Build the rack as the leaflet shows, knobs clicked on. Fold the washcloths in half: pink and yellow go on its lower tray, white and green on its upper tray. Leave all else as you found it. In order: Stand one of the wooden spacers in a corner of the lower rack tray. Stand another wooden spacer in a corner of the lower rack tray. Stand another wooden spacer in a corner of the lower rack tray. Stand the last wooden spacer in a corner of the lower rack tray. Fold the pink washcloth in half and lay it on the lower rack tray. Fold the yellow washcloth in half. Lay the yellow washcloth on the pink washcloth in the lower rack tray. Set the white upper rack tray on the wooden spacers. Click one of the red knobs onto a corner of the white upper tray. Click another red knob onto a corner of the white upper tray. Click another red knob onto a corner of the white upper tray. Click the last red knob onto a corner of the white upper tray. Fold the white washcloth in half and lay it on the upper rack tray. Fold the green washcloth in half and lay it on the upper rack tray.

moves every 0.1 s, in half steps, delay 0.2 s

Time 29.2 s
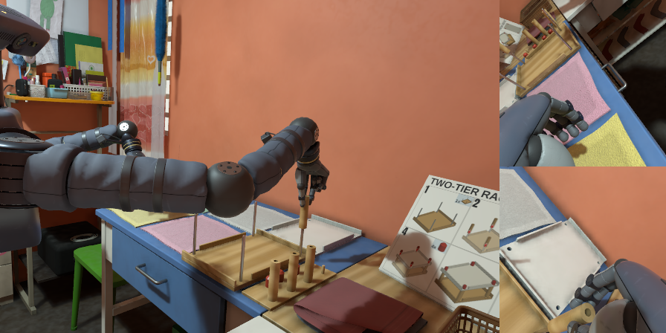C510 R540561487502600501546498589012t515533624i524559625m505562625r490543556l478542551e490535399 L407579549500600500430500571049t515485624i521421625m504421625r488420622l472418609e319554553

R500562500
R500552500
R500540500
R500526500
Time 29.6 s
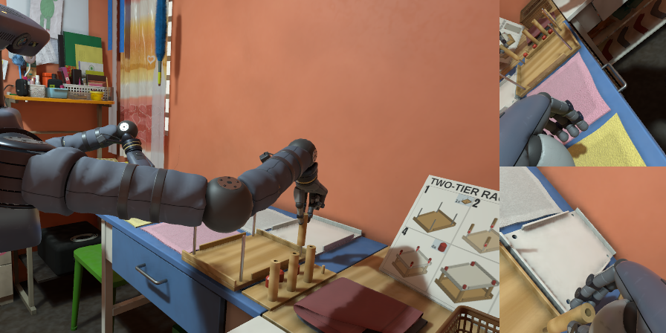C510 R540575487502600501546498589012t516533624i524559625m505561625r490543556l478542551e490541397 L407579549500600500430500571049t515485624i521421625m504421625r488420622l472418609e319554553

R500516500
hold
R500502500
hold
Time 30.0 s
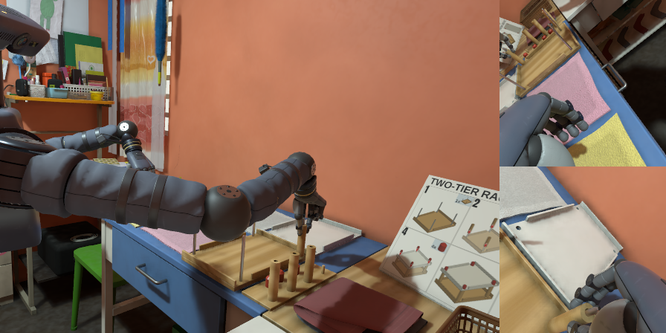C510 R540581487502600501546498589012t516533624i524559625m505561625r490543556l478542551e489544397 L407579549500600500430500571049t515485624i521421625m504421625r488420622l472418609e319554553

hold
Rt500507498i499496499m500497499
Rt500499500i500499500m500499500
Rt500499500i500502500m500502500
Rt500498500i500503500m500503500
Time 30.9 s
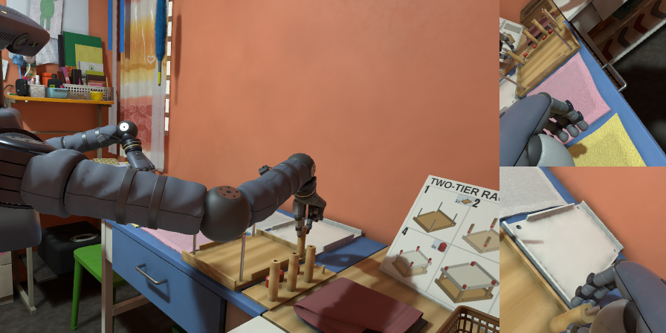C510 R540582487502600501546498589019t515530624i524562626m505564625r490543556l478542551e489544397 L407579549500600500430500571049t515485624i521421625m504421625r488420622l472418609e319554553

Rm501506500
Rr500497504l501498504
Rr500498504
Rr500499504l501499503
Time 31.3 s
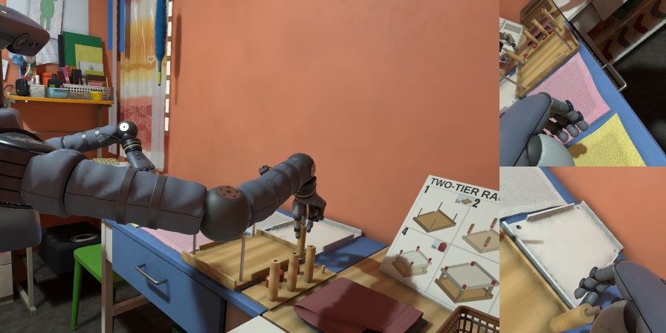C510 R540582487502600501546498589044t515517624i524577626m506577625r490542560l478541555e489544397 L407579549500600500430500571049t515485624i521421625m504421625r488420622l472418609e319554553

Rr500500502
Rr500500502l500500502
Rl500500501
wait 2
R500488500
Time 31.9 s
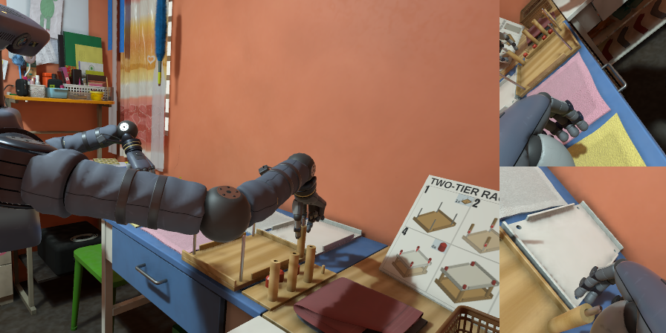C510 R540582487502600501546498589046t515516624i524577626m506577625r490540566l479539560e489544397 L407579549500600500430500571049t515485624i521421625m504421625r488420622l472418609e319554553

R500470500
R498444501e505468503
R499426496
R499422482
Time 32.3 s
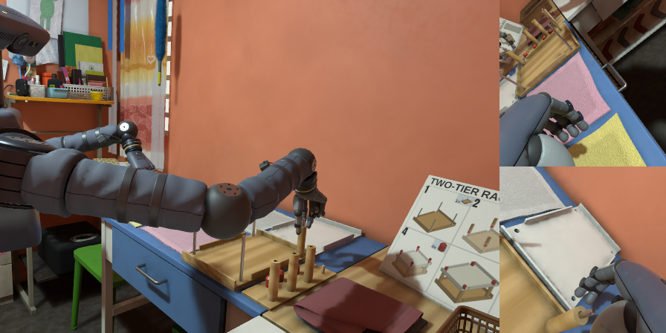C510 R540578487502600501546498589046t515516624i524577626m506577625r490540566l479539560e489543397 L407579549500600500430500571049t515485624i521421625m504421625r488420622l472418609e319554553

R499434465
R501460440498500501500
R502484421499500502500 L499500498500502500500
R502498415
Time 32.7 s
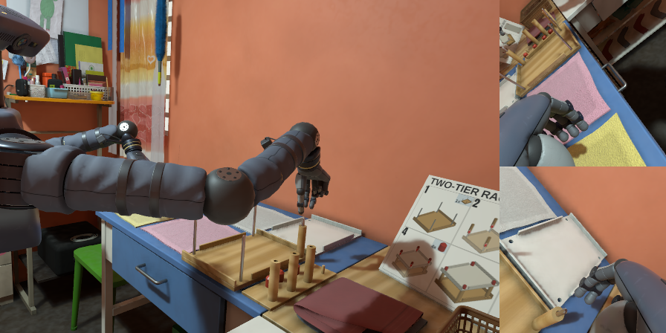C510 R540564484502600501546498589046t515516624i524577626m506577625r490540566l479539560e490536394 L407579549500600500430500571049t515485624i521421625m504421625r488420622l472418609e319554553

R502502415499500502500
R502512419
R500528430499500502500
R500552454
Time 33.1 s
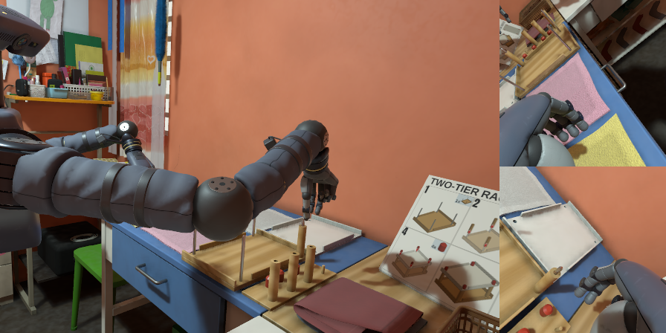C510 R540562465501600500546499589046t515516624i524577626m506577625r490540566l479539560e489537379 L407579549500600500430500572049t515485624i521421625m504421625r488420622l472418609e319554553

R501572481e490514471
R501576496e494514485 L501500502
R500564500e497518495
R498546501 L500500500
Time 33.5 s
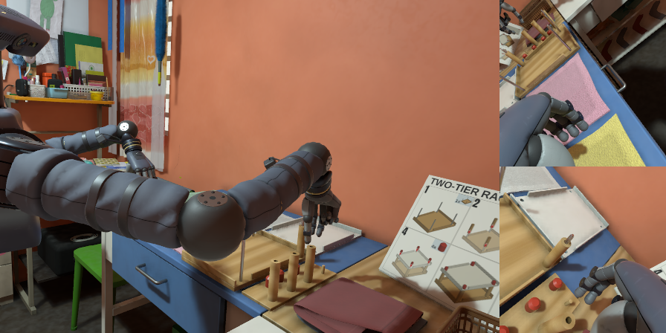C510 R540572455500600500546500589046t515516624i524577626m506577625r490540566l479539560e487540369 L407579549500600500430500572049t515485624i521421625m504421625r488420622l472418609e319554553

R500528500
R500512500
hold
hold
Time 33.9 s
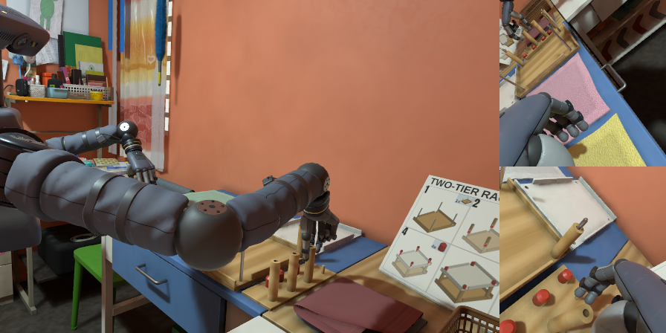C510 R540583455500600500546500589046t515516624i524577626m506577625r490540566l479539560e486543368 L407579549500600500430500572049t515485624i521421625m504421625r488420622l472418609e319554553

hold
Rt500505500i499494500m500495500
R500500500
Ri500494500m500495500
Rt500504500i500494500m500495500
Ri500494500m500495500
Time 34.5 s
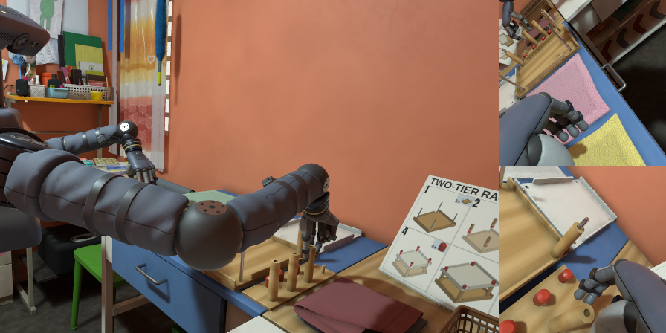C510 R540583455500600500546500589038t515520624i524573626m506573625r490540566l479539560e486543368 L407579549500600500430500572049t515485624i521421625m504421625r488420622l472418609e319554553

Rt499503500i500494500m500495500
Rt499503500i500493500m500495500
Rt500504500i500494500m500495500
Rt500504500i500493499m500495500
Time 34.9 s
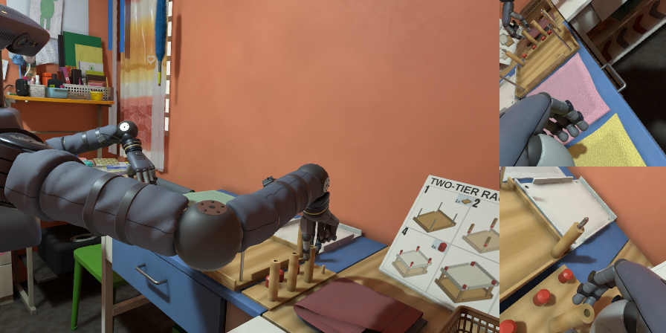C510 R540583455500600500546500589028t515523624i524566626m506567625r490540566l479539560e486543368 L407579549500600500430500572049t515485624i521421625m504421625r488420622l472418609e319554553

Rt500504500i500493499m500495500
Rt500504500i500494500m500495500
Rt500499500i500497500m500495500
Rt500505499i499499499m500498499
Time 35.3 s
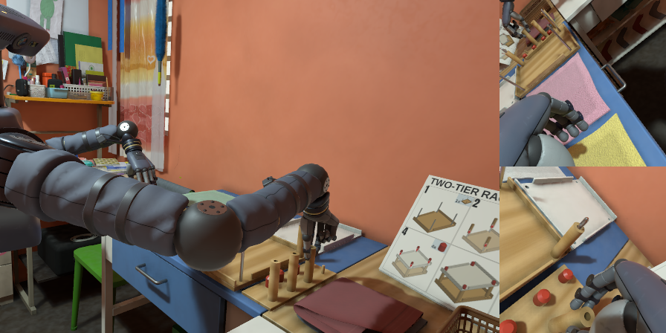C510 R540584455500600500546500589017t515527624i524558625m506561626r490540566l479539560e486543368 L407579549500600500430500572049t515485624i521421625m504421625r488420622l472418609e319554553

Rt501511497i499497498m500496497r500500497l500500498
Rt501517496i499496498m499495497l501500497
Rt501515496i499495498r500500497
Ri499493498m499492497r500500497l501501497
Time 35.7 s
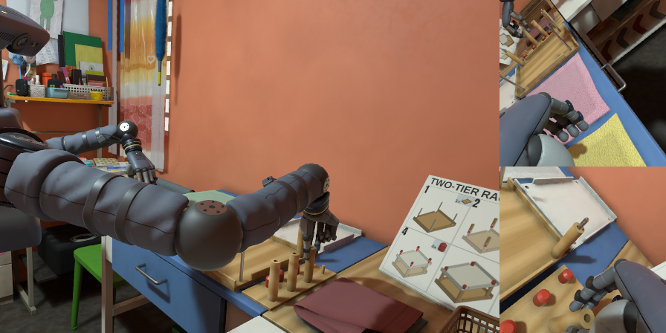C510 R540583455500600500546500589015t515527624i524556625m506559626r490540566l479539560e486543368 L407579549500600500430500572049t515485624i521421625m504421625r488420622l472418609e319554553

Rm500492497r500500497
Rr500500497l500500498
Rr500500497l500500498
hold
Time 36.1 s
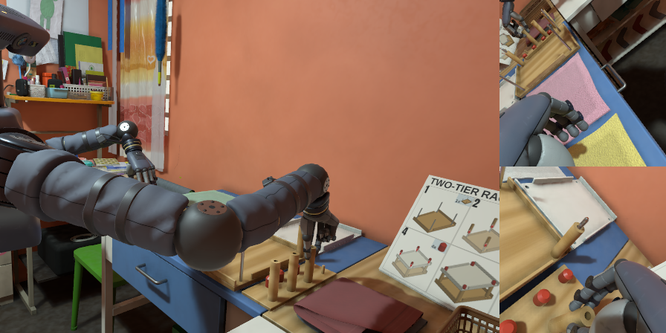C510 R540584455500600500546500589013t515530624i524556625m506560625r490540561l479540555e486543368 L407579549500600500430500572049t515485624i521421625m504421625r488420622l472418609e319554553

R500492500r500501498l500501498
R500482500
R498460501
R498432499r499501498l500501499
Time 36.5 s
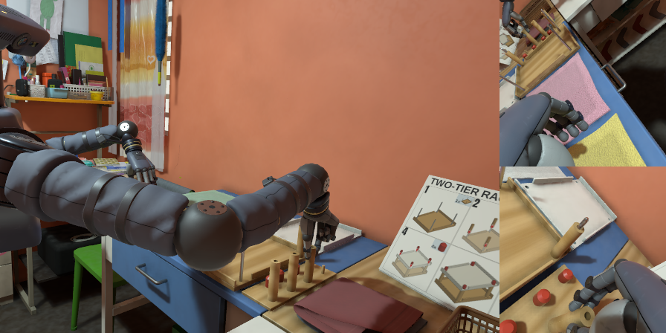C510 R540583455500600500546500589013t515530624i524555625m506560625r491540559l479540553e486543368 L407579549500600500430500572049t515485624i521421625m504421625r488420622l472418609e319554553

R500414500
R500412500
R497414505t500513496r500502499l500500499
R494416510
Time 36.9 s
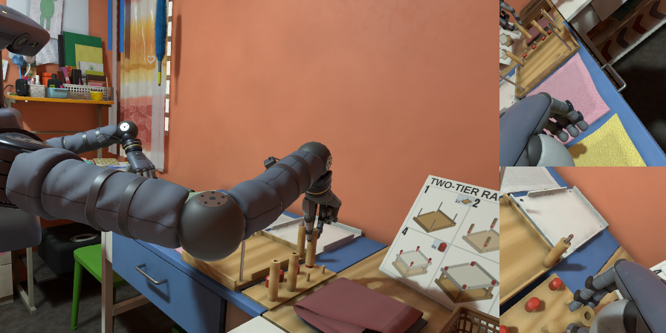C510 R540570455500600500546500589013t515530624i524555625m506560626r490541557l478541552e487539369 L407579549500600500430500572049t515485624i521421625m504421625r488420622l472418609e319554553

R486426526
R477440547e511472541
R469458564e508478547
R463480572e507486550
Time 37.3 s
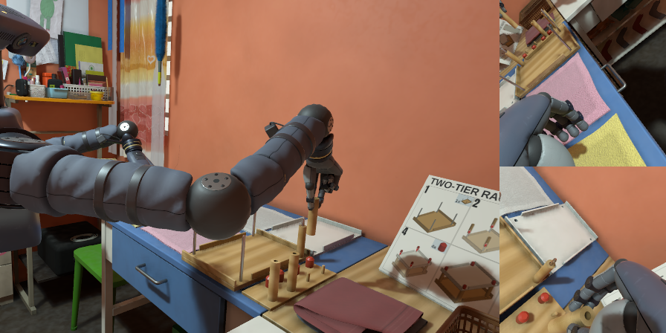C510 R539552458500600500546500589013t515530624i524555625m506560626r490543556l478541551e489533374 L407579549500600500430500572049t515485624i521421625m504421625r488420622l472418609e319554553

R460494577e504494548
R460498577e503496551
R460498577e502492555
R460500577
